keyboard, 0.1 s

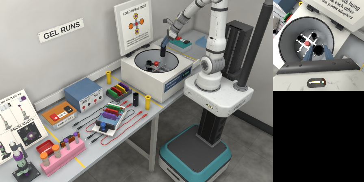R 193 839 1555, -51 86 4, 6 -1 100, 37. Base. Camera 1117, 0 63 78, 100 0 0

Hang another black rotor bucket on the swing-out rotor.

> a1 f11 s5 x4
